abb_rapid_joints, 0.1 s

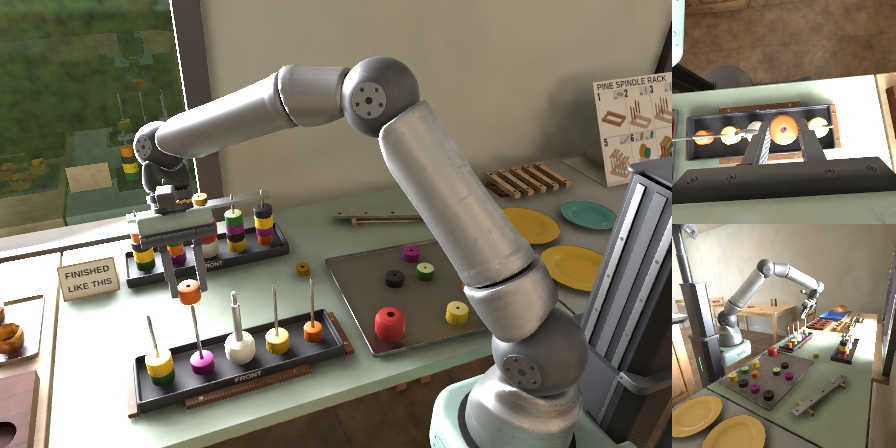R joints 61 38 22 79 9 85 47, 444 -327 189, 0 50 -87, 100 0 0, 33. Torso joints 470. Base. Camera 467 358 718, -31 -79 -53, -93 36 1
MoveAbsJ [61.4,37.9,22.2,79.3,8.6,85.2,46.8], vmax, fine, tool0;
g_MoveTo 33.1;
Set_torso [470.2];
Set_base [0.0,0.0,0.0];

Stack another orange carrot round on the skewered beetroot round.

MoveAbsJ [61.4,38.0,22.2,79.4,8.6,85.1,46.8], vmax, fine, tool0;
g_MoveTo 29.8;
